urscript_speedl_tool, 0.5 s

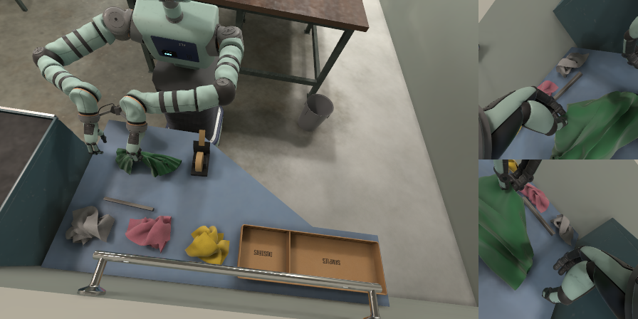R -453 801 417, 0 100 0, -12 0 -99, 36, tips 12 15 104, 18 64 105, 3 64 105. L -293 762 368, 1 100 0, 12 0 99, 0, tips 13 -36 103, 18 -47 105, 3 -47 104. Base. Camera 875, 10 90 43, 99 -11 0

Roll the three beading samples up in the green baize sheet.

speedl(in_tool([0.000, 0.000, 0.000, 0.00, 0.00, 0.00]), a=5) # right
rq_move(141) # right
set_thumb([0.000, 0.000, 0.000]) # right
set_index([0.000, 0.000, 0.000]) # right
set_middle([0.000, 0.000, 0.000]) # right
speedl(in_tool([0.000, 0.013, -0.054, 0.00, 0.00, 0.00]), a=5) # left
rq_move(255) # left
set_thumb([0.000, 0.000, 0.000]) # left
set_index([0.000, 0.000, 0.000]) # left
set_middle([0.000, 0.000, 0.000]) # left
set_base([0.000, 0.000, 0.000])
